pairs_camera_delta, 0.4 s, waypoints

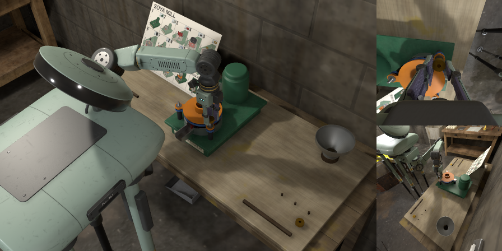R 78 -29 1526, 5 69 72, -62 59 -52, 27. Base. Camera 1285, -5 -69 -72

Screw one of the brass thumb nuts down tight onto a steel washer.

position x=+0 y=+3 z=+5 grip=-27 | base forward=+0 left=+0 turn_left=+0.0
